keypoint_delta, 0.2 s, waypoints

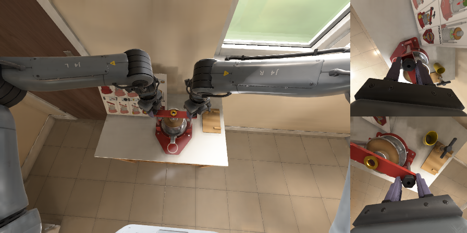R 88 541 257, 0 100 0, 83 0 56, 39. L -102 540 270, 1 100 0, 56 0 83, 39. Base. Head 4 66. Camera 801, 0 91 41, 100 0 0

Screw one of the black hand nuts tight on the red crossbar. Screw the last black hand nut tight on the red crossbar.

R500500499542500476457499527 L500499500450501509550501494 B501500500
